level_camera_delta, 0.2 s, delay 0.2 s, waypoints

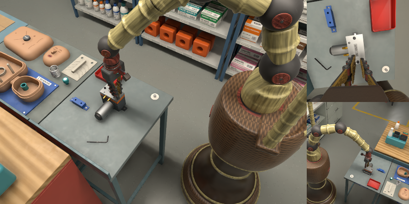R -172 901 705, -1 100 0, 62 0 78, 16. Base. Camera 1017, 0 81 58, 100 1 0

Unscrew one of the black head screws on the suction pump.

R505500502499608499500 B500500500
